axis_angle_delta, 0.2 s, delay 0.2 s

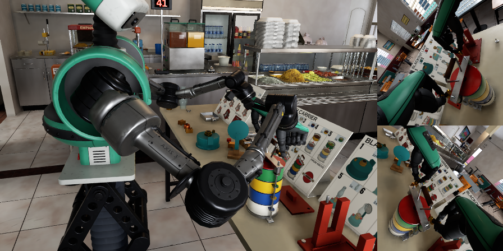R 521 -73 269, 8 6 -100, 76 64 10, 0, tips 15 38 124, 16 54 125, 6 44 68, -10 41 60, -21 40 55. L 517 81 265, 13 4 -99, -77 63 -8, 0, tips 15 -40 124, 16 -55 126, 6 -45 64, -10 -42 57, -22 -41 52. Base. Camera 84 -799 646, 17 92 -35, 98 -17 2

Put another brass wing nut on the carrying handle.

right position: -0.8 0.0 -1.0; rotation: -0.93 0.35 0.01 0.9; thumb: 0.1 0.4 -0.1; index: 0.1 -0.4 -0.1; middle: 0.0 0.0 0.0; ring: 0.0 0.0 0.0; little: 0.0 0.0 0.0
left position: 0.0 0.0 0.0; thumb: 0.1 -0.8 -0.3; index: 0.1 0.7 -0.2; middle: 0.0 0.0 0.0; ring: 0.0 0.0 0.0; little: 0.0 0.0 0.0
base: 0.0 0.0 0.0
